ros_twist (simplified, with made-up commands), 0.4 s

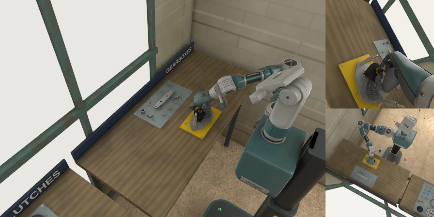R 415 -217 101, 6 -11 -99, 86 50 0, 17, tips 17 24 107, 17 68 108, 6 43 69, -10 42 59, -22 41 55. Base. Camera 64 644 1091, 39 -56 -73, -82 -57 0

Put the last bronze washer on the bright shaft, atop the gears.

twist: {linear: {x: 0.001, y: -0.001, z: 0.017}, angular: {x: 0.00, y: 0.00, z: 0.00}}
gripper: {position: 0.018}
thumb: {thumb_x: 0.000, thumb_y: 0.000, thumb_z: 0.000}
index: {index_x: 0.000, index_y: 0.000, index_z: 0.000}
middle: {middle_x: 0.000, middle_y: 0.000, middle_z: 0.006}
ring: {ring_x: 0.000, ring_y: -0.001, ring_z: 0.008}
little: {little_x: -0.001, little_y: -0.001, little_z: 0.006}
cmd_vel: {linear: {x: 0.000, y: 0.000}, angular: {z: 0.000}}
